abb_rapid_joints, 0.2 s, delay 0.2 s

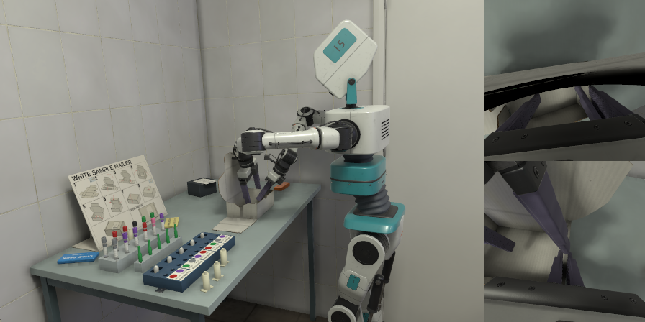R joints 98 1 -121 101 51 -65 111, 500 45 34, 60 7 -80, 12 -99 0, 8. L joints 92 40 -103 95 101 -61 58, 497 111 68, 4 -34 -94, 12 -93 34, 123. Torso joints 390. Base. Camera -351 1555 559, 52 -83 -19, -85 -52 -6
T_ROB_R: MoveAbsJ [98.2,1.0,-121.4,101.4,50.9,-65.0,110.8], vmax, fine, tool0;
T_ROB_R: g_MoveTo 8.4;
T_ROB_L: MoveAbsJ [92.4,40.1,-102.9,95.0,101.4,-61.3,58.1], vmax, fine, tool0;
T_ROB_L: g_MoveTo 123.0;
Set_torso [390.0];
Set_base [0.0,0.0,0.0];

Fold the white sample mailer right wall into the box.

T_ROB_R: MoveAbsJ [95.2,0.3,-122.8,99.0,48.6,-63.9,111.3], vmax, fine, tool0;
T_ROB_R: g_MoveTo 4.5;
T_ROB_L: MoveAbsJ [89.9,39.7,-103.7,93.1,100.2,-60.0,56.5], vmax, fine, tool0;
T_ROB_L: g_MoveTo 122.5;
Set_torso [388.6];
Set_base [0.1,0.0,0.0];
